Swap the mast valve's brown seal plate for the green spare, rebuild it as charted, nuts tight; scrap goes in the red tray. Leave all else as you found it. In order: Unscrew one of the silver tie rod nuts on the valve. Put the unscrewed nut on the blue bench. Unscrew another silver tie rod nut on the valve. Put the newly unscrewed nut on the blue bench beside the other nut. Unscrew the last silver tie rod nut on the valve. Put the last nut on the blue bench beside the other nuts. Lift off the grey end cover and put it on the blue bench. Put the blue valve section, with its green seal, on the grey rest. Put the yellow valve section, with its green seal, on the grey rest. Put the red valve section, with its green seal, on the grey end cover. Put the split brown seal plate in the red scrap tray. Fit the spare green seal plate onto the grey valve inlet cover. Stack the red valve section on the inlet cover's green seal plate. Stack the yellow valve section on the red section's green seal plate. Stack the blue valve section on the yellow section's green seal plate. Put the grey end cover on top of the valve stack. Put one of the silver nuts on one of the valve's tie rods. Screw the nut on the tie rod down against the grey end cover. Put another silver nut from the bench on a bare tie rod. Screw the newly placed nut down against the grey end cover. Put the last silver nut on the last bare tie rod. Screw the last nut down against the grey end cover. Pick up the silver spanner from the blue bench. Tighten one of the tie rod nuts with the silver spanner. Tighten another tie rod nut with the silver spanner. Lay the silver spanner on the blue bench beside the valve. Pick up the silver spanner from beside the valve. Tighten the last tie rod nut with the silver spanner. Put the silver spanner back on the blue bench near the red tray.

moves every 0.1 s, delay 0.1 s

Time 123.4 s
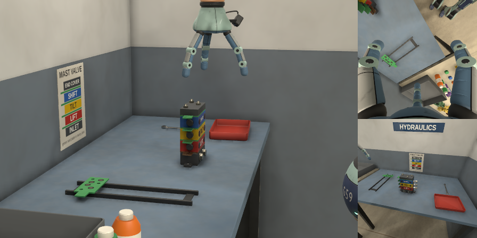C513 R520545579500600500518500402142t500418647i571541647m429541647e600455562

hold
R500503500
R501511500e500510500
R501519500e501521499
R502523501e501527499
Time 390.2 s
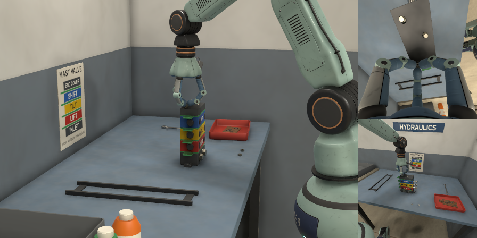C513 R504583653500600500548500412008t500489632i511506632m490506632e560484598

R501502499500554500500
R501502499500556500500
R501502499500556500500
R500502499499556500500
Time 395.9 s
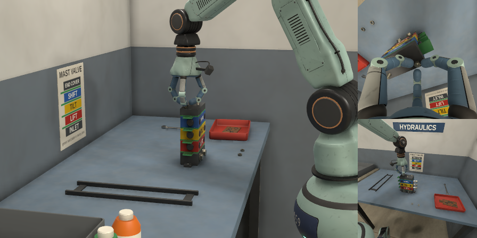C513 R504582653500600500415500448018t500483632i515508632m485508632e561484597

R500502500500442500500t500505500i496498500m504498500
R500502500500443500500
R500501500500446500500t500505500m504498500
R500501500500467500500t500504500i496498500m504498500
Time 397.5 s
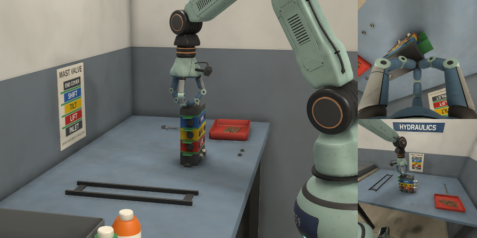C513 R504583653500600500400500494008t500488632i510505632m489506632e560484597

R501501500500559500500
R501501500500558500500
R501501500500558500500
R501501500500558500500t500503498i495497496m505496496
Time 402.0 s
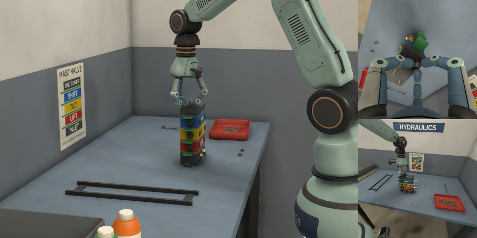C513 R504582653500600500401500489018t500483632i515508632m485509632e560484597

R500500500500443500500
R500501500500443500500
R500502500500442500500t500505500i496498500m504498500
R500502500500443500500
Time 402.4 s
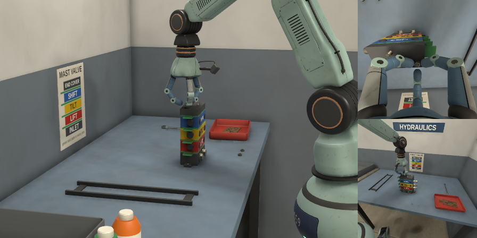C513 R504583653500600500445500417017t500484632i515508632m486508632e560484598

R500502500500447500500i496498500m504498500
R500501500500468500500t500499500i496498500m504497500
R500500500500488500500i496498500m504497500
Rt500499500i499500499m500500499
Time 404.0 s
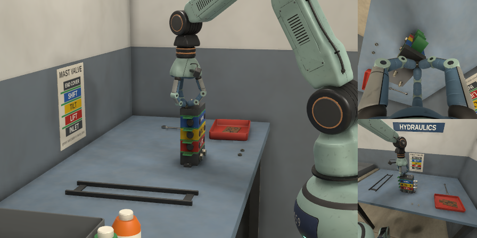C513 R504583653500600500406500535008t500488632i510506632m490506632e560484598

R501501500500558500500
R501501499500558500500t500508495i488493491m512493491
R501501499500557500500
R500501499500557501500t500509494i487492490m513492490
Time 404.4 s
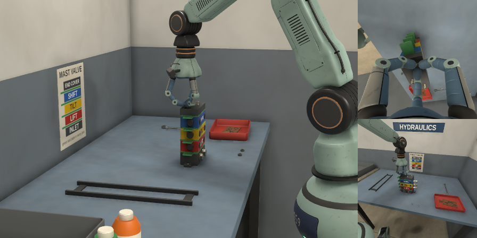C513 R504583653500600500467500594008t500488632i510506632m490506632e560484598

R500501500500557501500i487491489m514492489
R501501500500558500500t500510493i486491488m515491488
R501501499500557500500
R500501499500556500500t500511492i485491487m516491487
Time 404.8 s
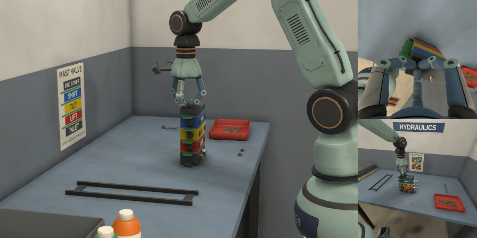C513 R504583653500600500551500586008t500488632i510506632m490506632e560484598

R500501499500558500500i484490486m516490486
R500501499500558500500
R500501499500557500500t500512491i483489485m517490485
R500501499500557500500t500513491i482489484m518489484
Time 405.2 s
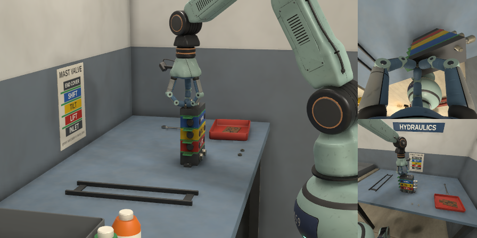C513 R504583653500600500599500516008t500488632i510506632m490506632e560484598

R500501499500557500500
R500501499500555500500t500510493i485491488m515491488
R500501499500535500500t500504497i494496496m506496496
Rt500499500i501500500m499500500
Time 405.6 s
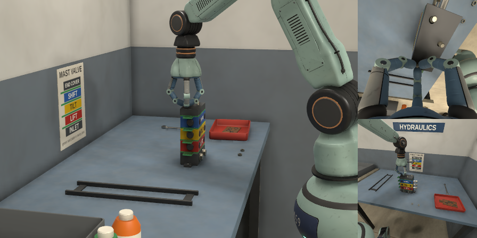C513 R504583653500600500584500445008t500488632i510506632m490506632e560484598

R500501499500502500500t500497500i503502500m497502500
Rt500495500i504503500m496503500
Rt500496500
Ri503501500m497501500
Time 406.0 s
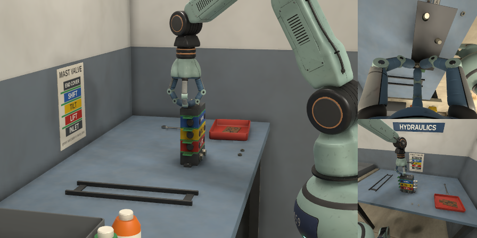C513 R504583653500600500583500444016t500484632i513508632m487508632e560484598

hold
Rt500499500
Rt500499501
R500499501500497500500
R500498501500478500500
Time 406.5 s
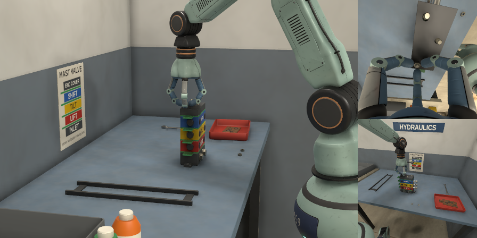C513 R504583653500600500584500446019t500482632i515508632m485508632e560484598

R500498500500456500500
R500499499500445500500
R500500500500443500500
R500500500500443500500
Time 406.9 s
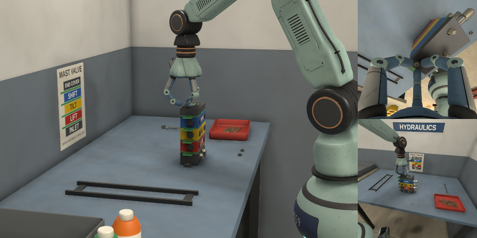C513 R504583653500600500598500518019t500482633i515508632m485508632e560484598

R500500500500443500500
R500500500500443500500
R500500500500442500500
R500500500500443500500
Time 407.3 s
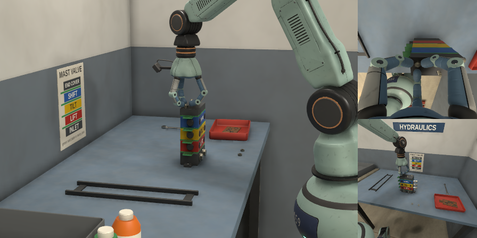C513 R504583653500600500549500587019t500482633i515508632m485508632e560484597

R500500500500443500500
R500500500499442500500
R500500500499444500500
R500500500500444500500
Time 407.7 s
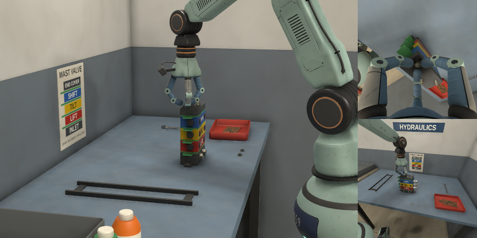C513 R504583653500600499466500594019t500482633i515508632m485508632e560484598

R500500500500443500500
R500500500500442500500
R500500500500443500500
R500500500500443500500
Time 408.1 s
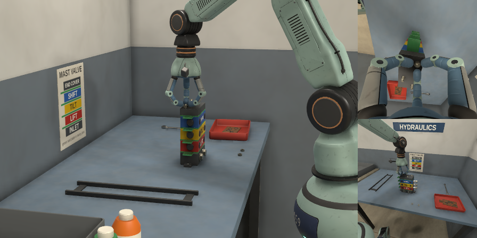C513 R504583653500600500406500533019t500482633i515508632m485508632e560484598

R500500500500443500500
R500500500500443500500
R500500500500443500500
R500501500500443500500
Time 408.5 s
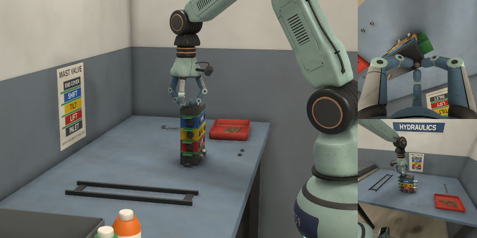C513 R504583653500600499413500450019t500482633i515508632m485508632e560484598

R500502500500442500500t500505500i496498500m504498500
R500502500500442500500
R500502500500445500500t500505500i496498500m504498500
R500501500501465500500t500504500i496498500m504498500
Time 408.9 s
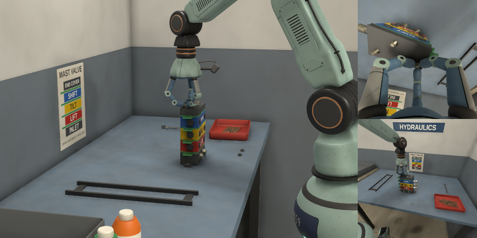C513 R504583653500600499482499402011t500487633i511507632m488507632e560484598

Rt500499500i496498500m504498500
R500500500500498500500t500501499i498499499m502499499
Rt500503497i496498496m504498496
R500501500
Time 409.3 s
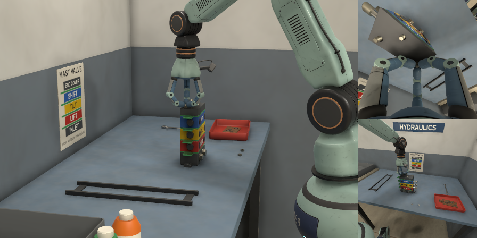C513 R504583653500600500493500400008t500488632i510506632m490506632e560484598

R500501500500503500500i497498497m504498497
R500501500500522500500t500503499i497498498
R500500500500544500500i496497498
R500501500500555500500t500504498i495497497m505497497
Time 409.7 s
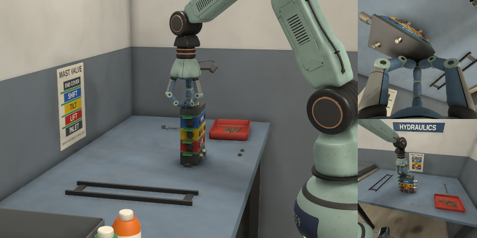C513 R504583653500600500461500408008t500488632i510506632m490506632e560484598

R500501500500558500500i495496496m506497496
R500501500500557500500t500505497i494496495
R500501500500556500500i493495495m507496495
R500501500500557500500m508495495
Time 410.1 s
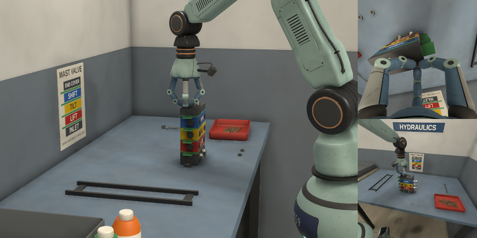C513 R504583653500600500404500472008t500488632i510506632m490506632e560484598

R500501500500557500500t500506497i492494494m509495494
R501501500500558500500
R501501500500558500500t500507496i491494493m510494493
R500501500500558500500t500507495i490493492m511494492
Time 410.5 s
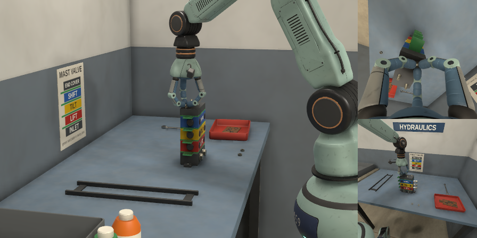C513 R504583653500600500416500555008t500488632i510506632m490506632e560484598

R500501500500558501500t500508495i489493491m511493491
R501501499500557501500
R501501499500557500500t500509494i488492490m513492490
R500501500500556500500i487491489m513492489
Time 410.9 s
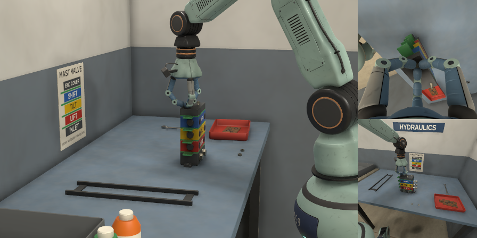C513 R504583653500600500489500599008t500489632i510506632m490506632e560484598

R500501500500557500500
R500501500500556500500t500510493i486490488m514491488
R501501499500556500500i485490487m515491487
R501501499500557500500t500511492i485490486
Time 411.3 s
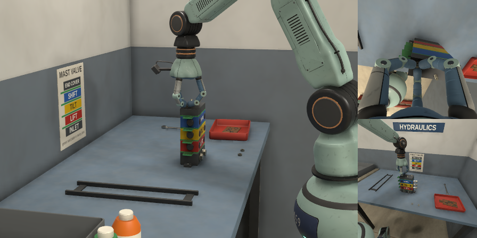C513 R504583653500600500568500573008t500488632i510506632m490506632e560484598

R500501499500558500500t500512492i484489486m516490486
R500501499500557500500
R500501499500557500500t500512491i483489484m517489484
R500501499500556500500
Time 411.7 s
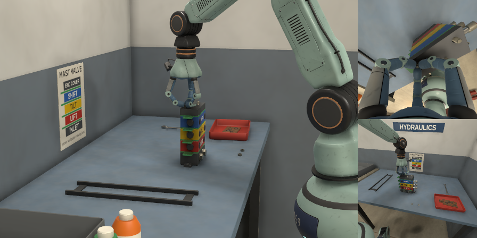C513 R504583653500600500600500495008t500488632i510506632m490506632e560484598

R500501499500555500500t500510493i486491488m514491488
R500501499500536500500t500504498i494496496m506496496
R500501499500513499500t500499500i501500500m499500500
Rt500497500i503502500m497502500
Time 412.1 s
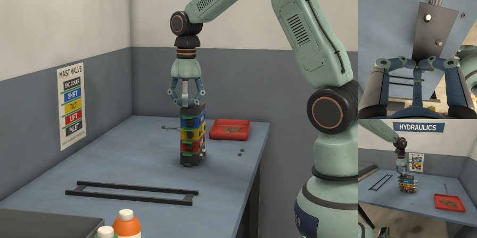C513 R504583653500600500583500444008t500488632i510506632m490506632e560484598

Rt500495500i504503500m496503500
hold
hold
Ri502501500
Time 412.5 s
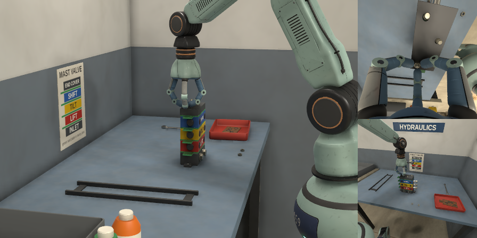C513 R504584653500600500583500444018t500483632i514509632m486509632e560484598

Rm499500500
R500499500
R500499500500497500500
R500498500500478500500
R500498500500456500500
R500499500500446500500
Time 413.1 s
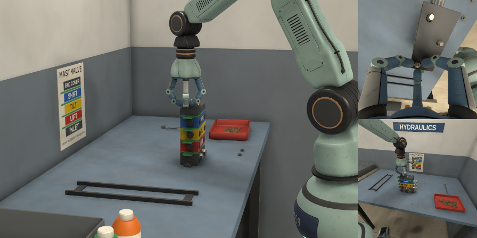C513 R504583653500600500594500465019t500483632i515509632m485508632e560484598

R500500500500443500500
R500500500500442500500
R500500500499443500500
R500500500499443500500
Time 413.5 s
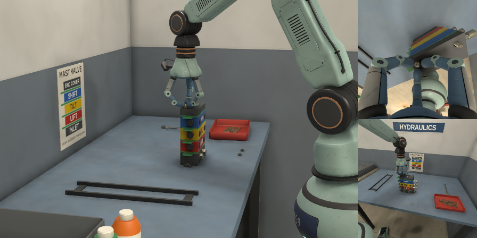C513 R504583653500600500587500549019t500483632i515509632m485508632e560484598

R500500501500443500500
R500500500500443500500
R500500500500442500500
R500500500500444500500
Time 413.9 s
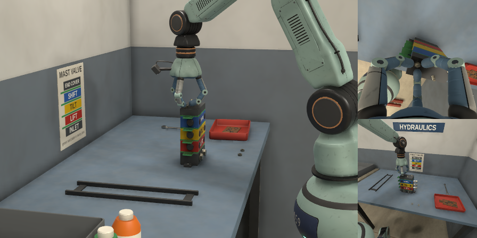C513 R504583653500600500518500598019t500483632i515509632m485508632e560484598

R500500500500444500500
R500500500500442500500
R500500500500442500500
R500500500500442500500
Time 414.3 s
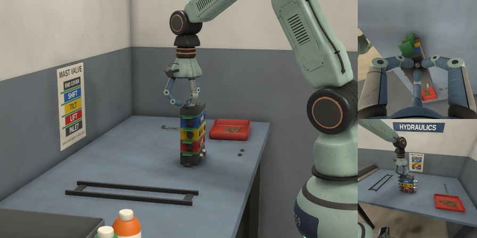C513 R504583653500600500437500577019t500483632i515509632m485508632e560484597

R500500500500443500500
R500500500500443499500
R500500500500443499500
R500500500500442500500
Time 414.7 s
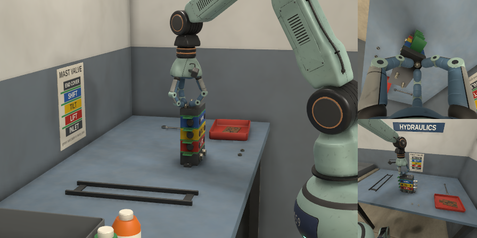C513 R504583653500600500400500501019t500483632i515509632m485508632e560484597

R500500500500444500500
R500501500500443500500
R500502500500442500500t500504500i497498500m504498500
R500502500500443500500t500505500
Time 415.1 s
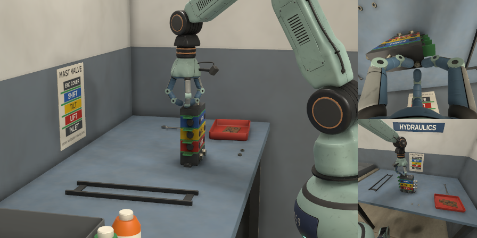C513 R504583653500600500435500424018t500483632i515509632m485508632e560484598

R500501500500446500500i496497500
R500501500500464500500i496497500m504498500
R500501500500486500500t500498500i496498500m504498500
Ri496498500m499500500
